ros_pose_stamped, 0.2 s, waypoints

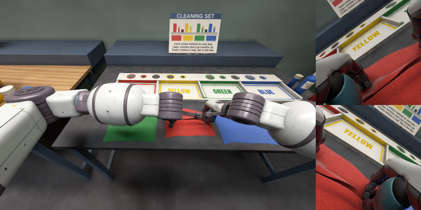R 595 -256 23, 1 0 -100, 100 -8 1, 0, tips 24 54 151, 32 72 154, 6 67 152. L 603 -68 21, 1 0 -100, -100 7 -1, 50, tips 21 -23 153, 30 -93 155, 6 -93 154. Base. Head 0 46. Camera 241 0 502, 70 0 -72, 0 -100 0
right_pose: {position: {x: 0.5945, y: -0.2562, z: 0.0232}, orientation: {x: 0.733, y: 0.680, z: 0.002, w: 0.004}}
right_gripper: {position: 0.0000}
right_thumb: {thumb_x: 0.0236, thumb_y: 0.0541, thumb_z: 0.1510}
right_index: {index_x: 0.0323, index_y: 0.0718, index_z: 0.1544}
right_middle: {middle_x: 0.0064, middle_y: 0.0669, middle_z: 0.1522}
left_pose: {position: {x: 0.6034, y: -0.0683, z: 0.0208}, orientation: {x: -0.681, y: 0.733, z: -0.004, w: 0.003}}
left_gripper: {position: 0.0498}
left_thumb: {thumb_x: 0.0208, thumb_y: -0.0230, thumb_z: 0.1531}
left_index: {index_x: 0.0300, index_y: -0.0929, index_z: 0.1546}
left_middle: {middle_x: 0.0057, middle_y: -0.0934, middle_z: 0.1545}
base: {forward: 0.0000, left: 0.0000, turn_left: 0.000}
head: {pan: -0.001, tilt: 0.799}

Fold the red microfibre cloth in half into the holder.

right_pose: {position: {x: 0.5945, y: -0.2562, z: 0.0192}, orientation: {x: 0.733, y: 0.680, z: 0.001, w: 0.004}}
right_thumb: {thumb_x: 0.0254, thumb_y: 0.0797, thumb_z: 0.1389}
right_index: {index_x: 0.0295, index_y: 0.0522, index_z: 0.1457}
right_middle: {middle_x: 0.0062, middle_y: 0.0612, middle_z: 0.1493}
left_pose: {position: {x: 0.6034, y: -0.0683, z: 0.0168}, orientation: {x: -0.680, y: 0.733, z: 0.000, w: -0.002}}
left_gripper: {position: 0.0496}
left_thumb: {thumb_x: 0.0218, thumb_y: -0.0224, thumb_z: 0.1531}
left_middle: {middle_x: 0.0058, middle_y: -0.0935, middle_z: 0.1544}
base: {forward: 0.0002, left: -0.0007, turn_left: -0.001}
head: {pan: 0.001, tilt: 0.799}
